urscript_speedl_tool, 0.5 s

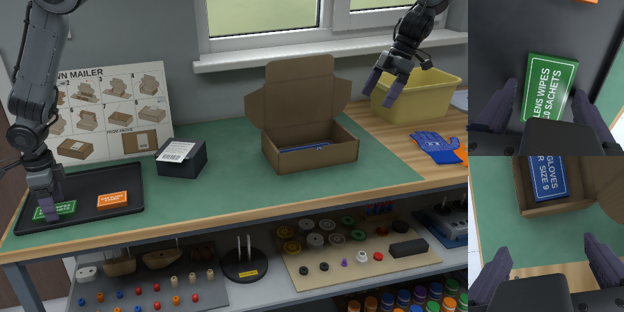R 390 399 1015, -42 90 -10, -23 0 97, 94. L -491 552 761, -1 100 0, 25 0 -97, 72. Base. Camera 1376, -3 49 87, 100 6 0

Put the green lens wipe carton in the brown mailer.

speedl(in_tool([0.000, 0.000, 0.000, 0.00, 0.00, 0.00]), a=5) # right
rq_move(0) # right
speedl(in_tool([0.001, 0.001, 0.008, -0.01, 0.01, 0.00]), a=5) # left
rq_move(163) # left
set_base([0.000, 0.000, 0.000])
